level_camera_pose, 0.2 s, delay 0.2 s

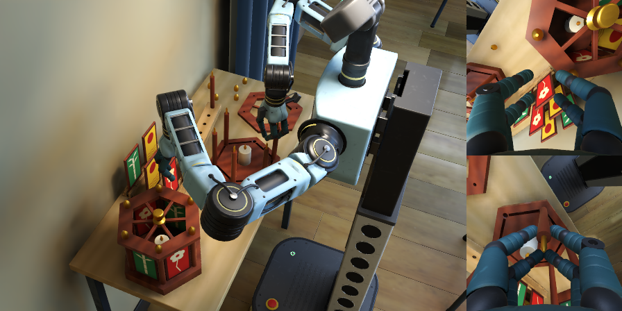R 142 1135 1159, 0 100 0, 51 0 -86, 12, tips 19 -15 131, 19 14 131, -19 6 128, -19 -7 128. L -119 1040 924, 0 100 0, -93 0 -36, 27, tips 18 22 131, 19 -22 131, -19 -22 131, -19 22 131. Base. Camera 1285, 2 73 68, 100 -2 0
R535784540500600500551500414012t500500500i500500500m500500500r500500500 L470760481500600500407500464027t500500500i500500500m500500500r500500500 B500500500

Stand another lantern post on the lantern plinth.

R535775540500600500551500414032t500491500i500510500m500515502r500486502 L470760481500600500407500464028
